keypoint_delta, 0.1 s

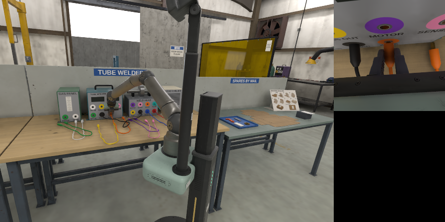R -448 478 1442, -22 83 51, 92 0 40, 18. Base. Camera 530, 1 28 96, 100 -5 0

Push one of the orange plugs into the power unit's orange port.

R497502514514496513481496498 B500500500
